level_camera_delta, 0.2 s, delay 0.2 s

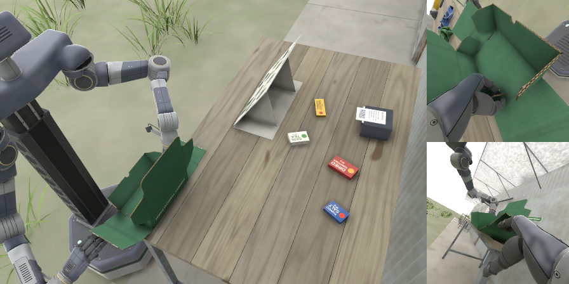R -511 1094 473, 50 52 70, 38 -85 36, 96, tips 15 -11 123, 21 104 125, 4 104 126, -12 106 122, -28 100 104. L -245 1073 762, 26 95 15, 41 -25 88, 19, tips 23 -45 122, 21 -58 124, 3 -101 125, -13 -107 122, -28 -103 103. Base. Camera 1922, -7 76 64, 100 9 0

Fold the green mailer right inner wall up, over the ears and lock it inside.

R506470531530497517500t500500500i500501500m500502500r500500500l499503498 L502509501502500500485t499484493i499509497m501492500r500501499l500499499 B500500500
